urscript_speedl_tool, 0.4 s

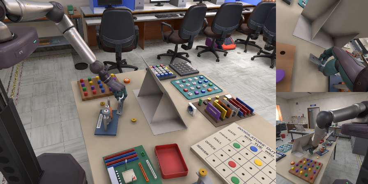R -84 714 946, 9 99 -14, 98 -10 -14, 11, tips 15 36 123, 24 67 126, 6 57 123, -10 43 56, -22 42 51. Camera 749, 2 57 82, 100 -4 0

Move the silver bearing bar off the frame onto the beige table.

speedl(in_tool([0.020, -0.032, 0.005, -0.14, -0.06, -0.19]), a=5)
rq_move(255)
set_thumb([0.000, 0.000, 0.000])
set_index([0.000, 0.000, 0.000])
set_middle([0.000, 0.000, 0.000])
set_ring([0.000, 0.000, 0.000])
set_little([0.000, 0.000, 0.000])
